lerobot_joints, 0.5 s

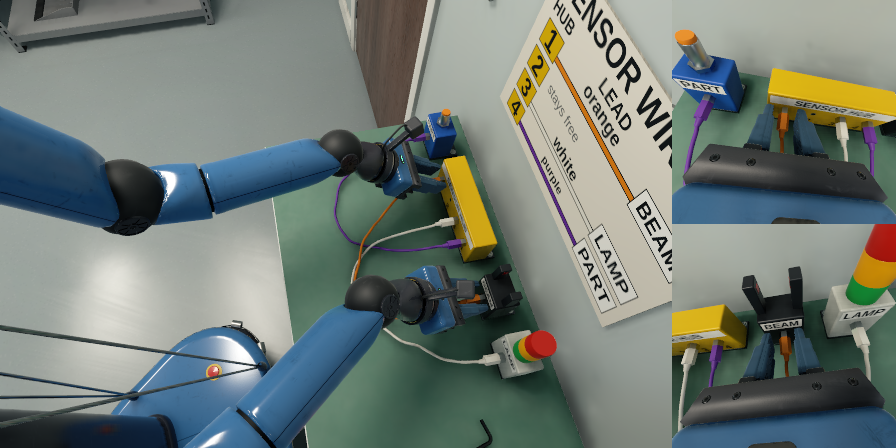R joints -29 19 60 133 41 62, 664 -19 59, 81 -10 -58, -12 -99 0, 30. L joints 4 17 63 24 -29 150, 705 215 58, 79 -15 -59, -17 -98 1, 30. Torso joints 802. Base. Camera 394 -127 777, 13 40 -91, 94 -35 -2
{"right_j1.pos": -28.6, "right_j2.pos": 19.4, "right_j3.pos": 59.6, "right_j4.pos": 133.1, "right_j5.pos": 40.6, "right_j6.pos": 61.7, "right_grip.pos": 32, "left_j1.pos": 4.1, "left_j2.pos": 17.0, "left_j3.pos": 63.2, "left_j4.pos": 24.3, "left_j5.pos": -29.4, "left_j6.pos": 150.5, "left_grip.pos": 32, "t1.pos": 802.3, "forward.pos": 0.0, "left.pos": 0.0, "turn_left.pos": 0.0}

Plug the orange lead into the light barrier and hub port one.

{"right_j1.pos": -28.9, "right_j2.pos": 18.1, "right_j3.pos": 63.0, "right_j4.pos": 134.6, "right_j5.pos": 42.3, "right_j6.pos": 59.7, "right_grip.pos": 56, "left_j1.pos": 4.3, "left_j2.pos": 15.8, "left_j3.pos": 66.5, "left_j4.pos": 23.2, "left_j5.pos": -31.4, "left_j6.pos": 151.8, "left_grip.pos": 56, "t1.pos": 802.3, "forward.pos": 0.0, "left.pos": 0.0, "turn_left.pos": 0.0}
